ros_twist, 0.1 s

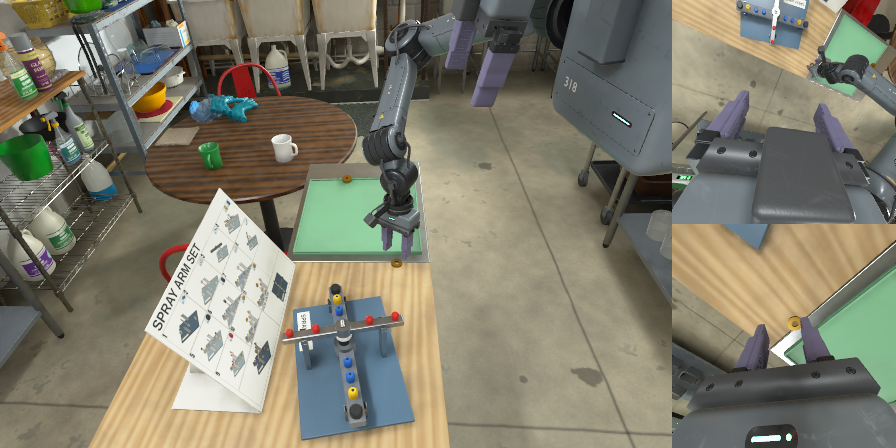R 348 -216 933, 3 4 -100, 68 -73 -1, 45. L 306 25 1454, 15 -13 -98, 1 -99 13, 94. Base. Camera 538 587 1687, -4 -78 -63, -99 12 -8

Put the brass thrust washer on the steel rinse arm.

right_twist: {linear: {x: -0.013, y: -0.062, z: -0.097}, angular: {x: -0.07, y: 0.05, z: 0.04}}
right_gripper: {position: 0.045}
left_twist: {linear: {x: 0.000, y: 0.000, z: 0.000}, angular: {x: 0.00, y: 0.00, z: 0.00}}
left_gripper: {position: 0.094}
cmd_vel: {linear: {x: 0.000, y: 0.000}, angular: {z: 0.00}}
